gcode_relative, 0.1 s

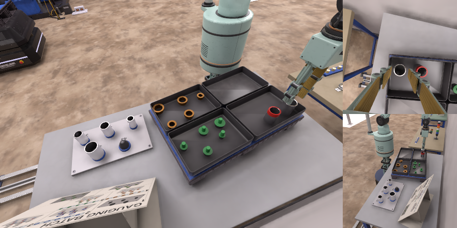R -48 -625 183, 0 0 -100, -100 -9 0, 63. Base. Camera -647 -920 666, 16 62 -77, 94 -32 -7

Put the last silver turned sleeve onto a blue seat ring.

G4 P0
